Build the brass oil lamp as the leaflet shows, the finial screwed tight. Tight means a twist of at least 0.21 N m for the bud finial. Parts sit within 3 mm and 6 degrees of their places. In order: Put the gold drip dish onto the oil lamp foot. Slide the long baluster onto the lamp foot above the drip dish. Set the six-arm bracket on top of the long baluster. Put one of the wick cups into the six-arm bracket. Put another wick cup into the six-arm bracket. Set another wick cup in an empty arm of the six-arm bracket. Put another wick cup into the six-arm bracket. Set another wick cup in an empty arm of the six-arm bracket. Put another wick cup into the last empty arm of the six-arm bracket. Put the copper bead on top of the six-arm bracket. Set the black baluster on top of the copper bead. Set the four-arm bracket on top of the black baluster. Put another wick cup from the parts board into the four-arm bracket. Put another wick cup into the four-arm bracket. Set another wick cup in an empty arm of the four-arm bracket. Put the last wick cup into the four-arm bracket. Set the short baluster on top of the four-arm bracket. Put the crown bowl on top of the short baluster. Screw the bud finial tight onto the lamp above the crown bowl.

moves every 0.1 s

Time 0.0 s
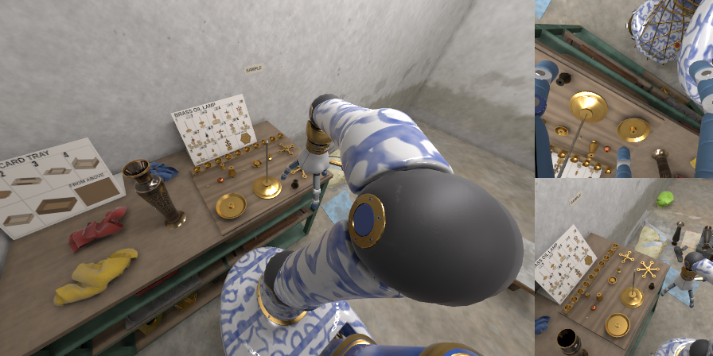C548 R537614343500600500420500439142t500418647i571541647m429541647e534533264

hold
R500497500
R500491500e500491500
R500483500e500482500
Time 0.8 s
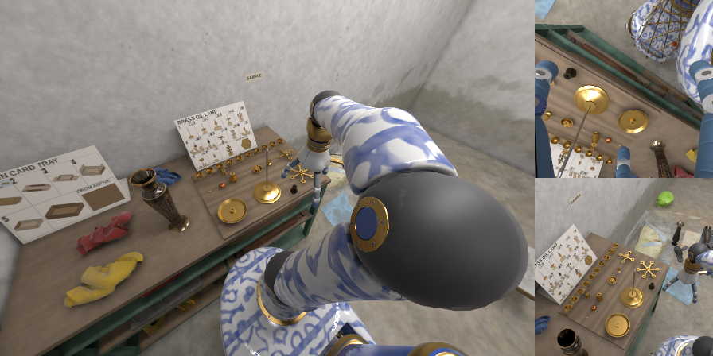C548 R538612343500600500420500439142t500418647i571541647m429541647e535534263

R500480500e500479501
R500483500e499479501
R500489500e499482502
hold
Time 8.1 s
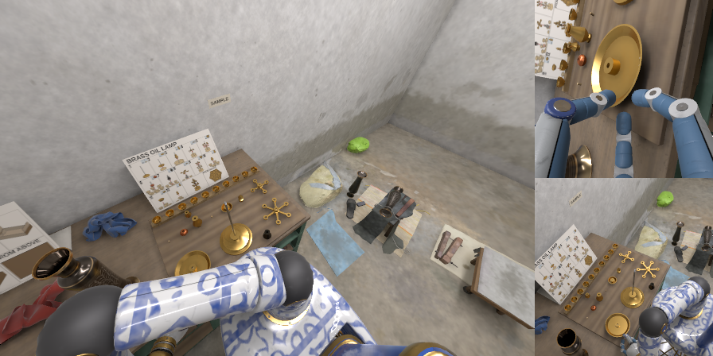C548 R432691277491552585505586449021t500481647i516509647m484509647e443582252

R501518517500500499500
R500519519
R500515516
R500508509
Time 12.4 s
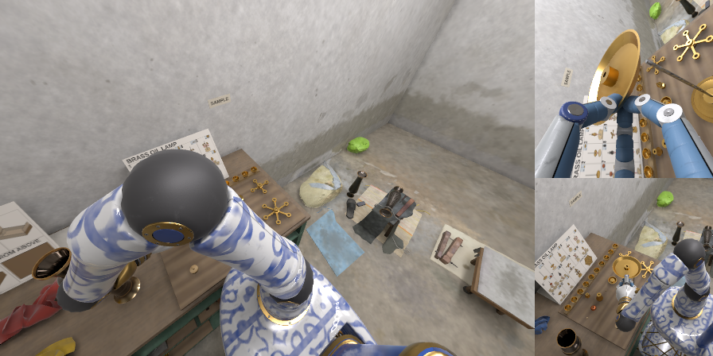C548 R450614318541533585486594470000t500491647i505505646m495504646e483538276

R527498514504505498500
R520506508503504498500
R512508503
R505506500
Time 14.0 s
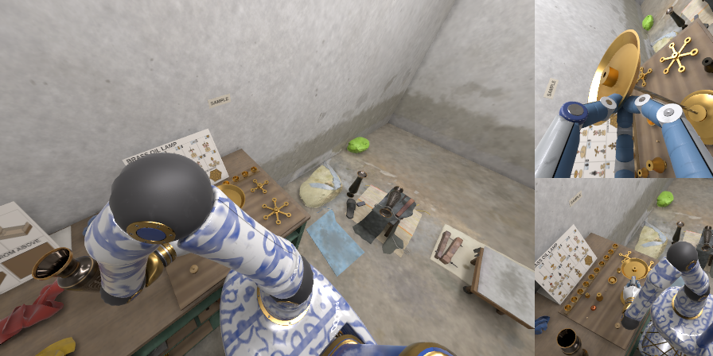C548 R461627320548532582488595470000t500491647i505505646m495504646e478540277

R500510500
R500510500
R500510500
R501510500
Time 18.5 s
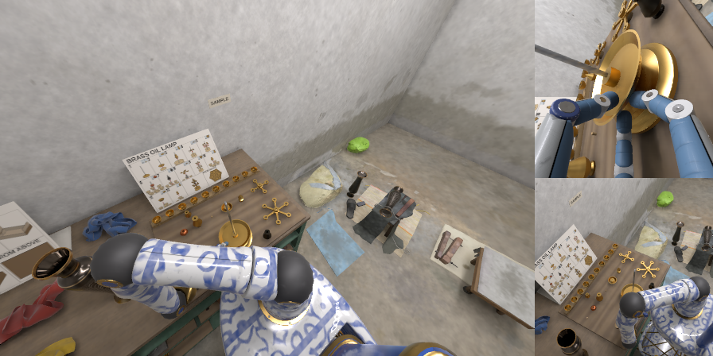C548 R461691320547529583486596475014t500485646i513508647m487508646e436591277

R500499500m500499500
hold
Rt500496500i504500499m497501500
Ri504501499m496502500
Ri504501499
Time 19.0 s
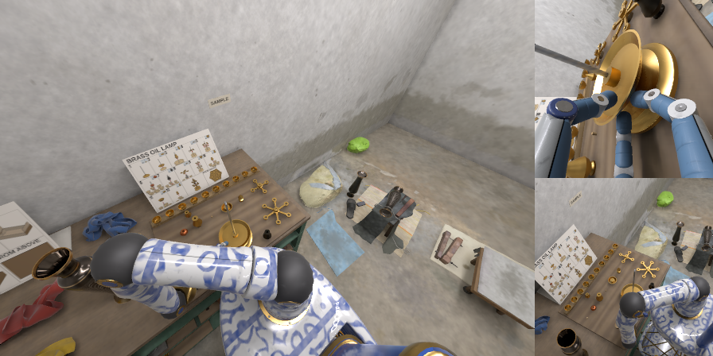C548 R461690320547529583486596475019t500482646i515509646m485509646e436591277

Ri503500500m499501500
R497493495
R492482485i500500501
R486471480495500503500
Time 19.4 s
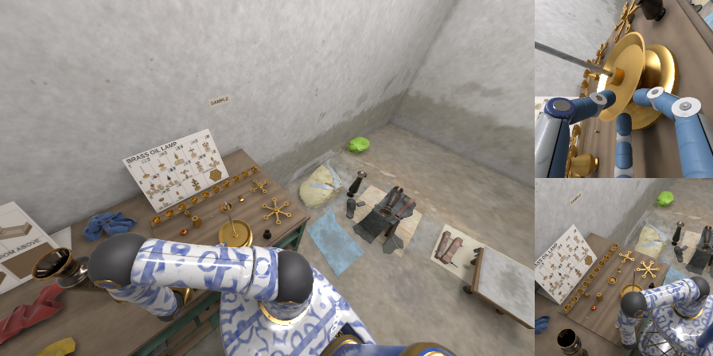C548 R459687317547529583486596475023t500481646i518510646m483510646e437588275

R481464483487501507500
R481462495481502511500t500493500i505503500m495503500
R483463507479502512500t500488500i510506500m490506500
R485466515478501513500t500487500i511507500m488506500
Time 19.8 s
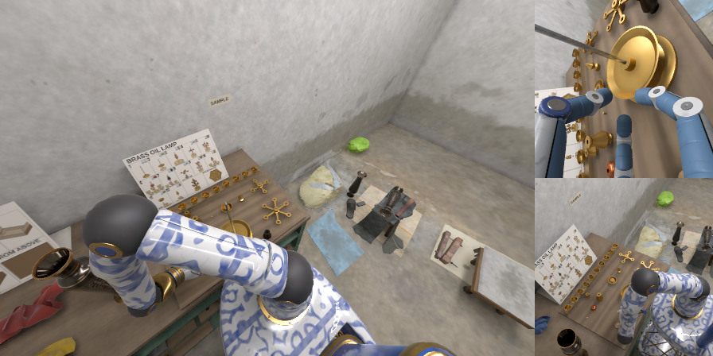C548 R451672314542555572472583452033t500475646i521512647m479512646e452561283

R487470521478501513500
R488475525479502513500
R487482528479502513500
R487488529478501513500
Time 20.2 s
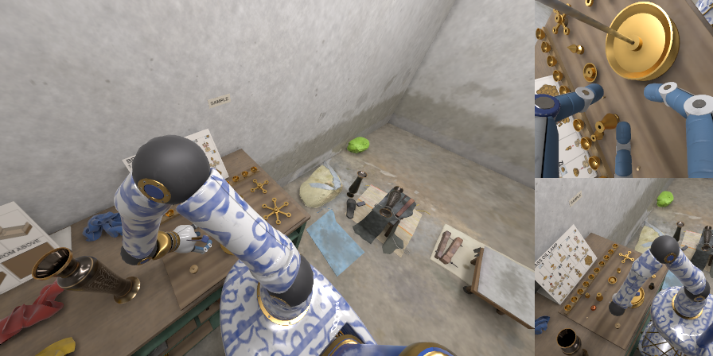C548 R445662323530582548457557430051t500467646i529517647m471516646e475544294

R487494531478501514500
R487500531479501514500
R487506531479501514500
R488510530478501514500
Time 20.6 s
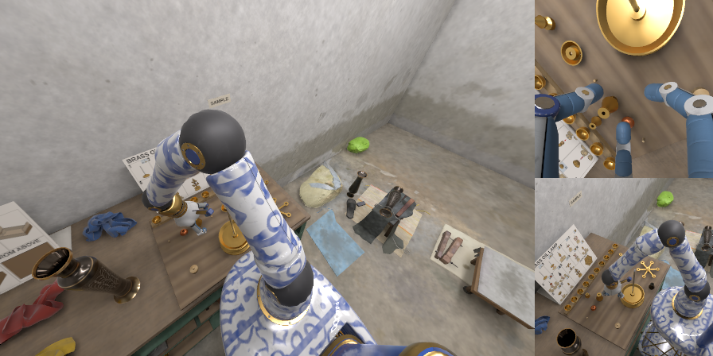C548 R439662335512598518448522417051t500466646i529517647m471516646e486543306

R488514530478501514500
R488518530478501515500
R488522529479502515500
R488525528478502515500
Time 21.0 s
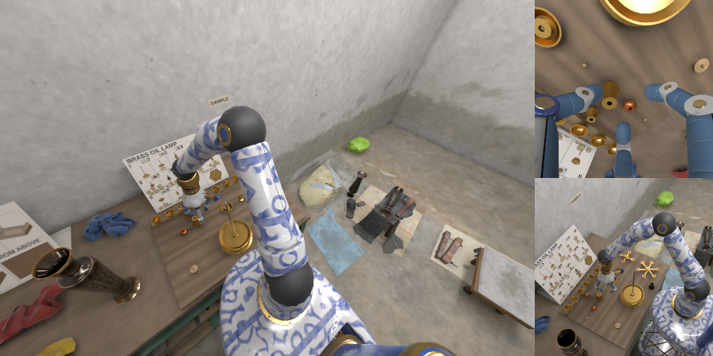C548 R433669347492599487446484418051t500466646i529517647m471516646e494554328

R487528528478501515500
R488529525480501514500
R490528518484501512500
R493521510490501508500
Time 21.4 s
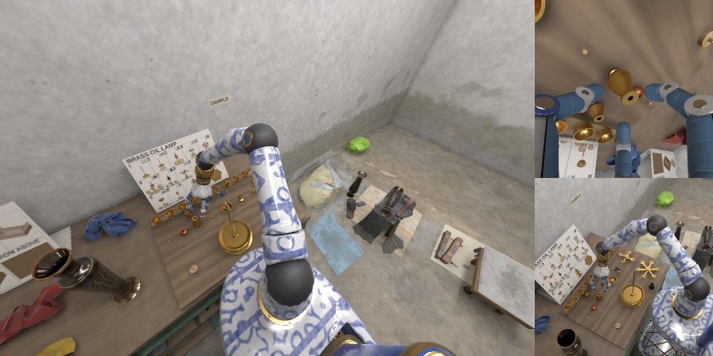C548 R427680357473588460451452427051t500466646i529517647m471516646e501577348

R496511503
hold
hold
R501500499499500500500
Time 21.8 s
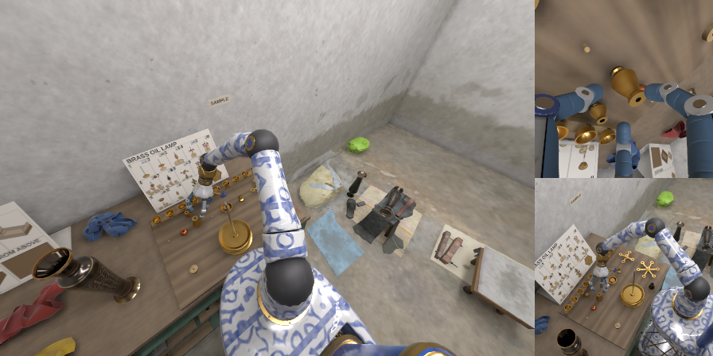C548 R426683358471586457452448429051t500466646i529517647m471516646e501581351

hold
R500500500
hold
R498505497
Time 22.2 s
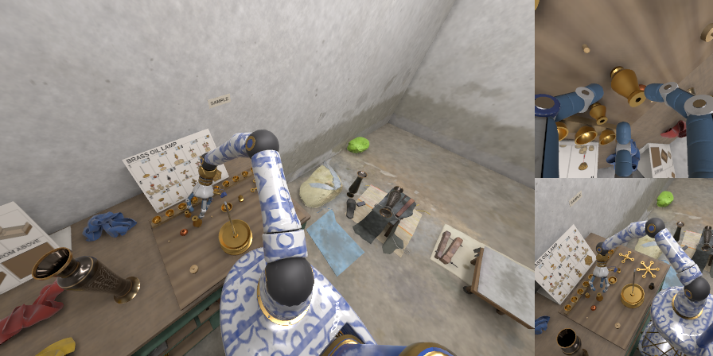C548 R426683358471585457452448430051t500466646i529517647m471516646e502582351

R495513492
R493519490
R493521489
R494519490
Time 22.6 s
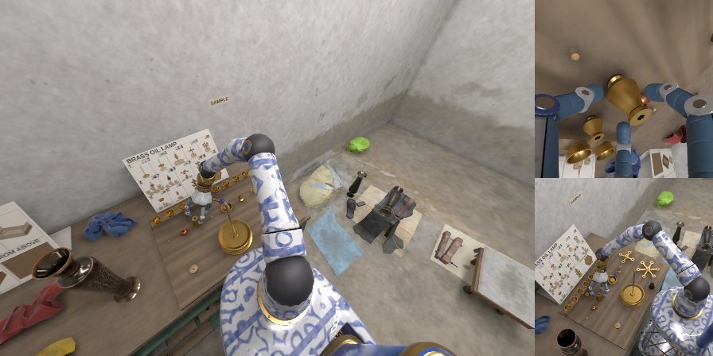C548 R423691354471585456452447430051t500466646i529517647m471516646e499586352

R495515492
R496510494
hold
hold
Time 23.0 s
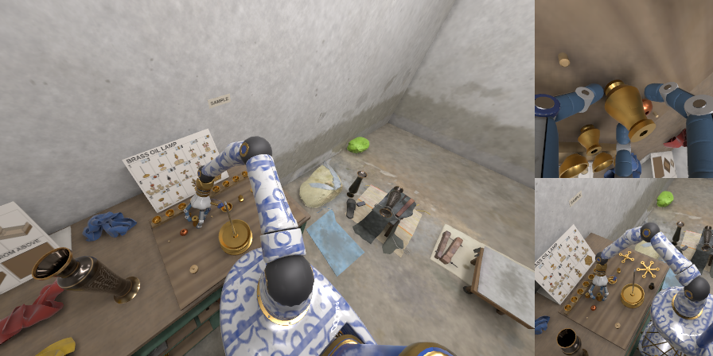C548 R422695352471585456452448430051t500466646i529517647m471516646e497588352

Rt500502500i498498500m502499500
Rt500508500i493495500m507497500
Rt500511500i490494500m510495500
Rt500508498i489494496m511494497
Rt500519491i476486486m524486487
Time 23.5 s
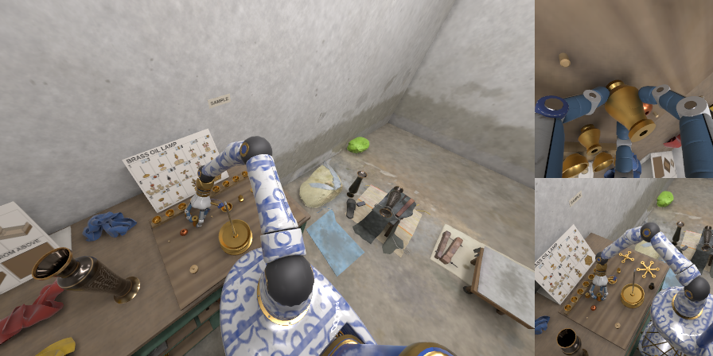C548 R422695352471585457452448430035t500474647i522513647m479512646e497588352

Rt500529483i464479473m533481475
Rt500525487i470482480m528485482
Rt500522489i473484483m524487485
Ri473483483m524487486
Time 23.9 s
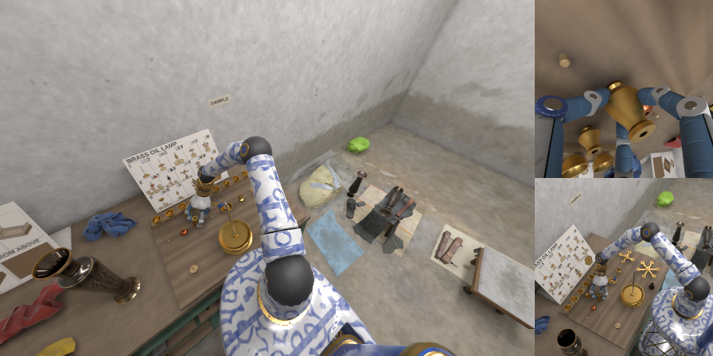C548 R422695352471585457452448430031t500476645i521512645m481511644e497588352

hold
hold
R501493500
R501486500
R500480500
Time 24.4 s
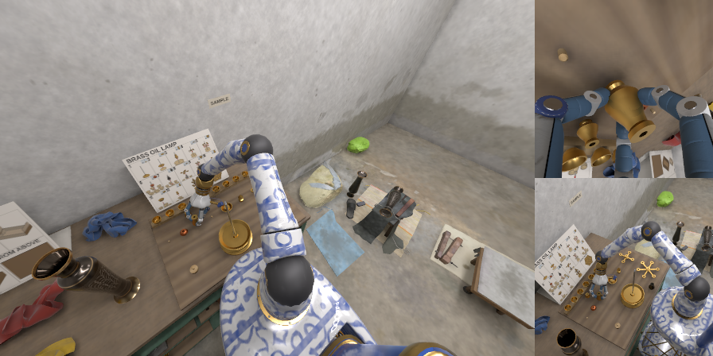C548 R422691352471585457452448430031t500475645i521512646m481511645e497586352

R502475500t500523488i472482481m526486484
R509467498t500527486i468480477m529484480
R517460494t500529483i465478473m532482476
R520453494t500531482i464477471m533481475
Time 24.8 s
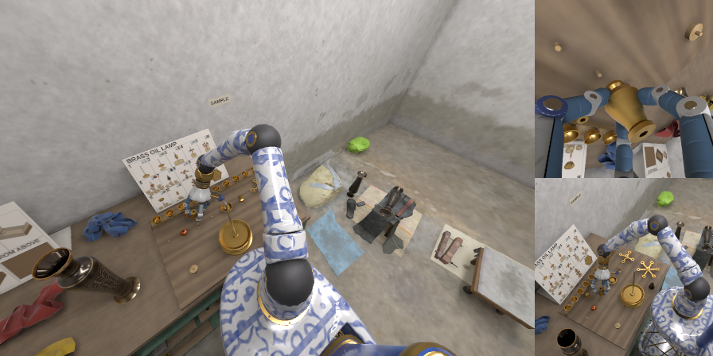C548 R425679351470585457452448430031t500476645i521512645m481511644e503576348

R519449496
R516446498
R513444499
R510443499
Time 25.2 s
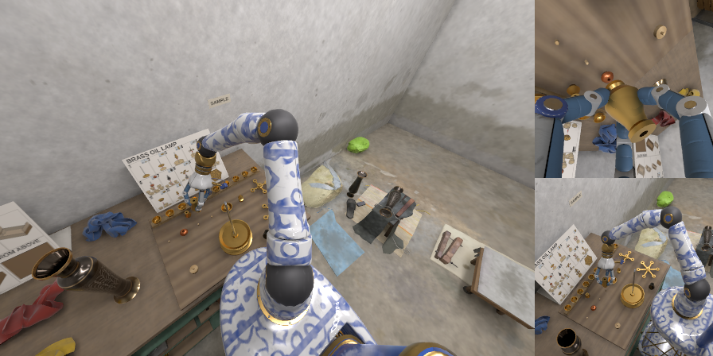C548 R433653350470586457451448430031t500476645i522512645m482511644e511561339

R508443500
R509444500
R512444499
R518446496
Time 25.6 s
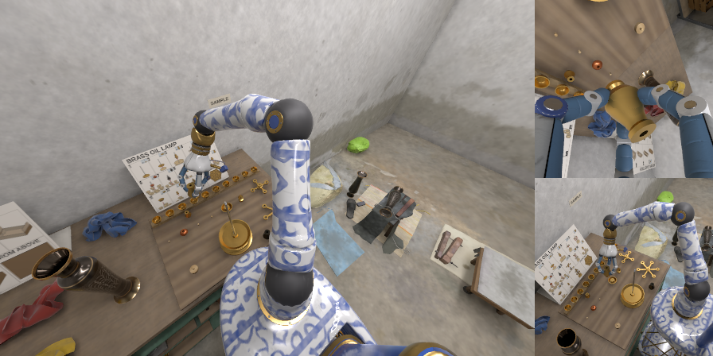C548 R437632350470585457451448430031t500476645i522512645m482511644e516550329

R525451492
R534461486
R542471481
R547481478
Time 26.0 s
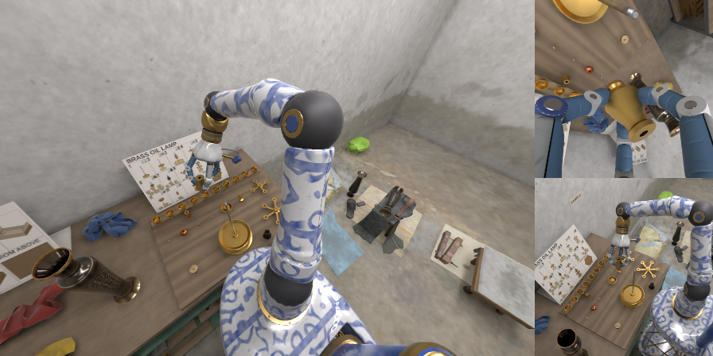C548 R453614343470585458452448430031t500476645i522511645m482511644e523539312

R547490477
R540497480
R530502485
R517502493
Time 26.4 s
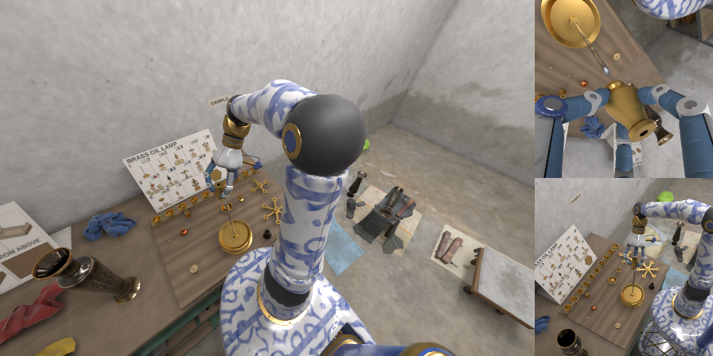C548 R469614336470585457452448430031t500476645i522511645m482511644e522532294

hold
hold
Rm531481476
R500500500
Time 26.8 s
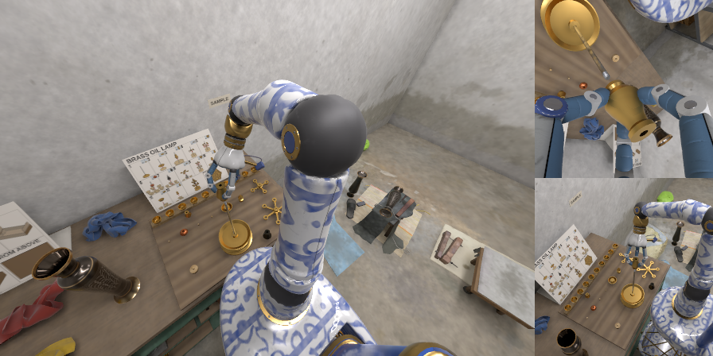C548 R469614335470585457452447430031t500476645i522511645m482511644e522532294

R500506500500500499500e505501504
R499511500501500498500e506502507
R499512500e504502507
R500510500500500499500
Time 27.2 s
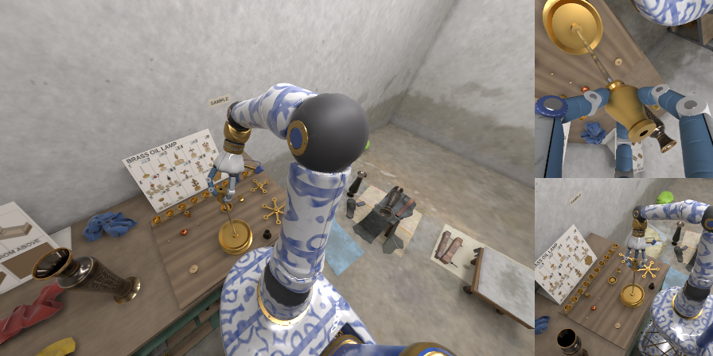C548 R469619335472586457451449429031t500476645i522511645m482511644e524533296

R501509500
R501508501
R500504500
R500500500
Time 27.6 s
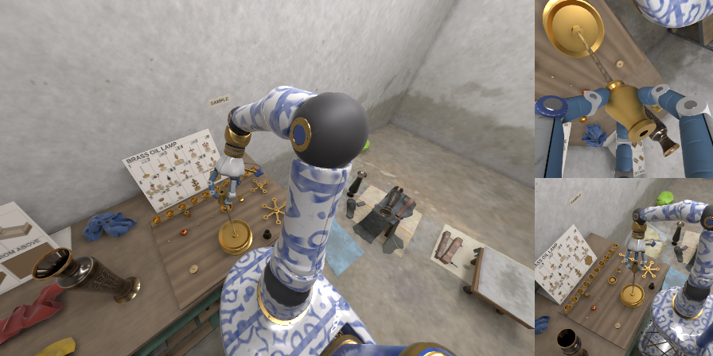C548 R469622335472586457451449430031t500476645i522511645m482511644e525534298

hold
hold
R500509500t501531481i463477470m531481477
R500521500
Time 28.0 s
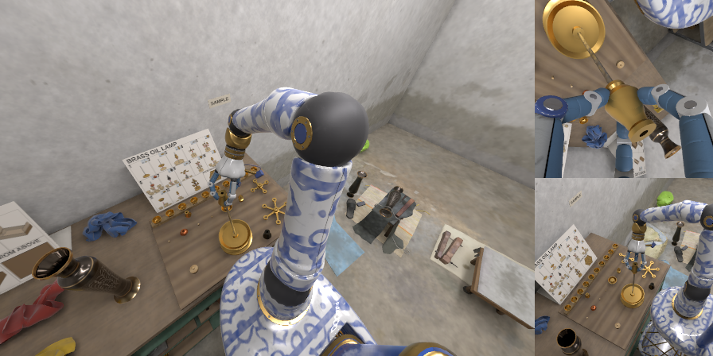C548 R469625335472586457451449430031t500476645i522511645m482511644e525534300

R500533501
R500540501
R500544500
R501546500
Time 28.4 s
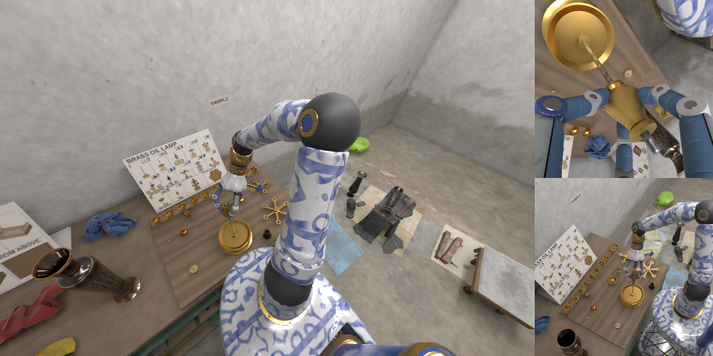C548 R469643335472586456451448430031t500476645i522511645m482511644e529540312

R501546500
R500546500
R500545500t501531481m530480478
R500544501
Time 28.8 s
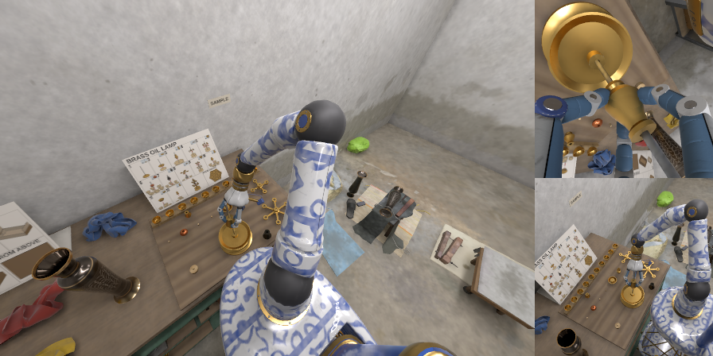C548 R469664335472585456451448430031t500476645i522511645m482511644e531549327

R500542500
R500536500
R500525500
R500515500
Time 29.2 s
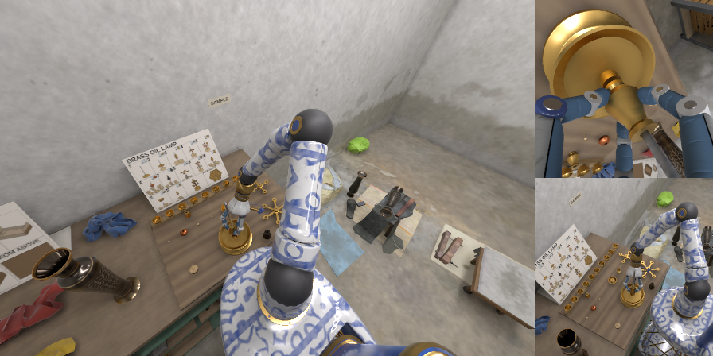C548 R469678335472586456451448430031t500476645i522511645m482511644e530559337

R500507500
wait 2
R500501500t500517492i479486488m516489491
Rt500501500i499500500m501500500
Rt500499500i501500500m499500500
Rt500499500i501500500m499500500
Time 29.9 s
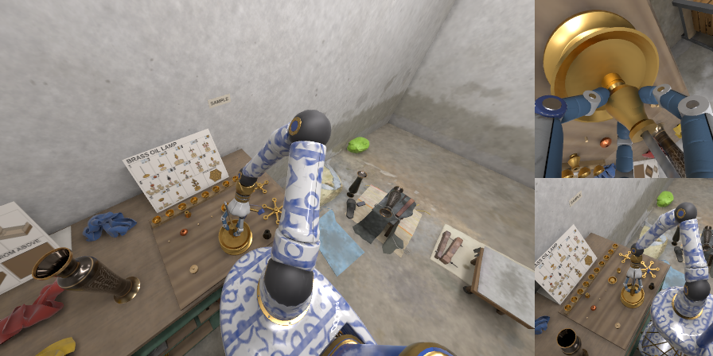C548 R469680335472586457451449430034t500475645i523513646m481512645e530560339

Rt500498500i501500500m499500500
Rt500498500i501500500m498501500
Rt500494500i504503500m493504501
Rt500495501i505503500m491505501
Rt500496501i503503500m494503501
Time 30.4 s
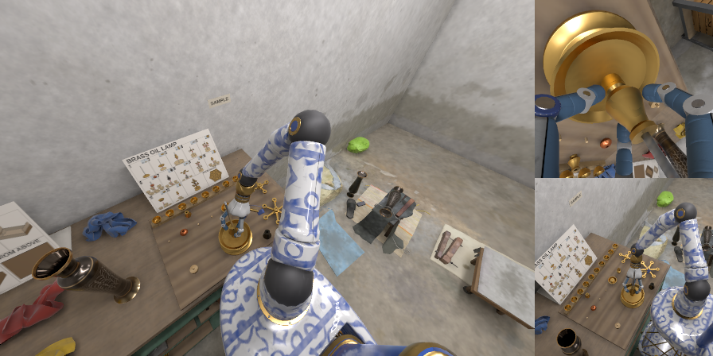C548 R469680335472586457451449430048t500468646i528516646m473516646e530561339

hold
R503492504
R507479510t500499500
R516477518501504500500
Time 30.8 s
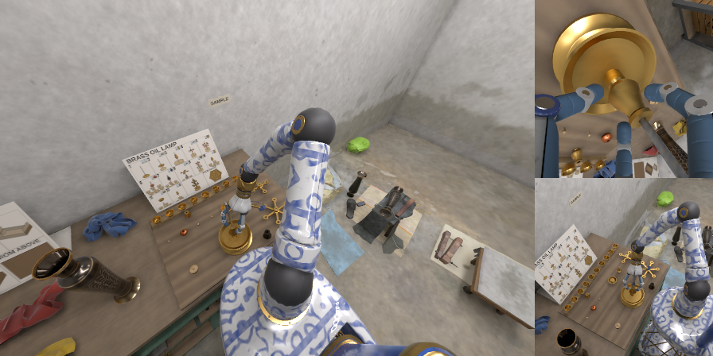C548 R471674338472586458450449430050t500467646i529517646m471517646e531558336

R529486525502511499500
R537494529502516498500t500504500i497498500m503498500
R539497528503518498500
R540500525503520497500t500504500i497498500m503498500
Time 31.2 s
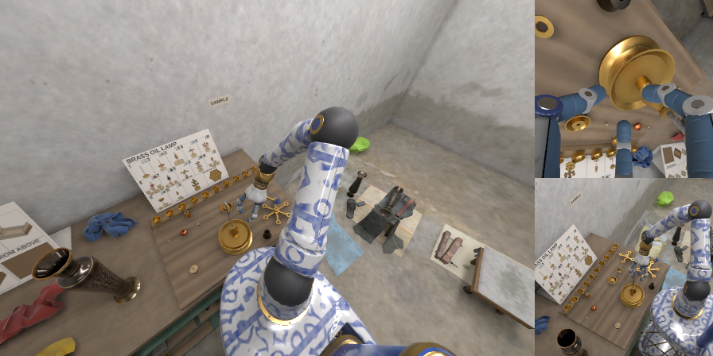C548 R486672351465589469433453442044t500470646i526515646m474515646e540554329

R542506521503521496500t500501500i500499500m501500500
R543512521503522496500t500509497i489494496m511494496
R544514522503523495500t500502500i499499500m501499500
R544514523503523495500t500506499i493496498m507496498
